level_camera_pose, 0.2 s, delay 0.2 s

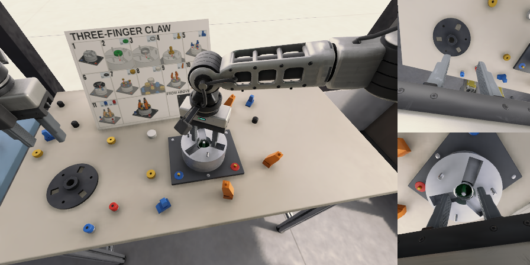R 15 405 297, 0 100 0, -94 0 35, 47. L -313 294 219, 0 100 0, 98 0 22, 47. Base. Head 0 52. Camera 487, 0 78 62, 100 0 0
R504601324500600500406500535047 L422573305500600500598500522047 B500500500 E500500

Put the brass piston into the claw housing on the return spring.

R504599324500600499406500535047
